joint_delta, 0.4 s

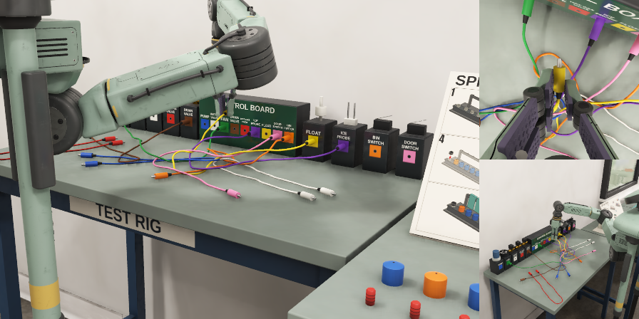R joints 45 106 -75 98 106 -98 30, 730 60 122, 6 4 -100, 44 -90 -1, 11. Torso joints 618. Base. Camera -339 -953 394, 72 65 -26, 67 -74 1

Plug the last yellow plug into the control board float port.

R536473455483452527602489 B500500500
